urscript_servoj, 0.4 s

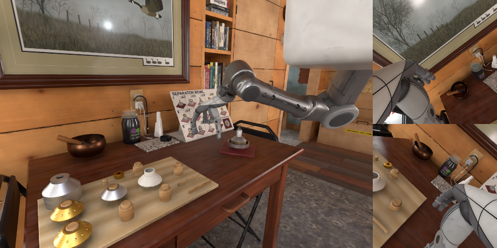R joints 15 36 -49 131 6 -86 52, 486 -139 147, -1 0 -100, 98 21 -1, 85, tips 10 0 134, 26 101 135, 7 101 136, -11 43 71. L joints 81 56 -39 113 70 -105 65, 647 192 603, 0 0 -100, -100 0 0, 104, tips 9 10 133, 25 -112 135, 7 -113 135, -11 -113 131. Torso joints 817. Camera 25 315 351, 76 -60 -25, -62 -79 0
servoj([0.2688, 0.6224, -0.8603, 2.2889, 0.1124, -1.5051, 0.9104]) # right
rq_move(47) # right
set_thumb([0.010, 0.000, 0.134]) # right
set_index([0.026, 0.101, 0.135]) # right
set_middle([0.007, 0.101, 0.136]) # right
set_ring([-0.011, 0.043, 0.071]) # right
servoj([1.4189, 0.9858, -0.6827, 1.9720, 1.2272, -1.8371, 1.1258]) # left
rq_move(0) # left
set_thumb([0.009, 0.010, 0.133]) # left
set_index([0.025, -0.112, 0.135]) # left
set_middle([0.007, -0.113, 0.135]) # left
set_ring([-0.011, -0.113, 0.131]) # left
set_torso([0.817])

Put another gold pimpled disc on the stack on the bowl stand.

servoj([0.3635, 0.4262, -1.0357, 2.2000, 0.0247, -1.5690, 0.9279]) # right
set_thumb([0.010, 0.001, 0.134]) # right
servoj([1.4188, 0.9863, -0.6817, 1.9721, 1.2280, -1.8368, 1.1258]) # left
